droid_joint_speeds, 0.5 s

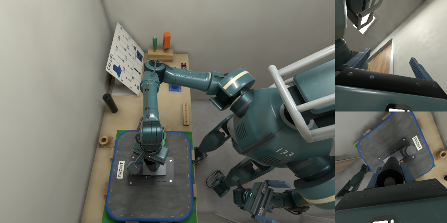R joints 96 48 -78 106 94 -93 25, 470 -181 326, 17 14 -98, 56 -83 -2, 49. L joints -10 18 -33 130 13 76 -149, 227 156 420, -6 10 99, 95 31 2, 110. Torso joints 411. Base. Camera 495 -66 964, -29 -35 -89, -81 59 3

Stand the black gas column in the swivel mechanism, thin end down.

[-0.04, 0.00, -0.02, 0.01, -0.04, 0.03, 0.00, 0.64, 0.00, 0.00, 0.00, 0.00, 0.00, 0.00, 0.00, 0.00, 0.000, 0.000, 0.000, 0.000]
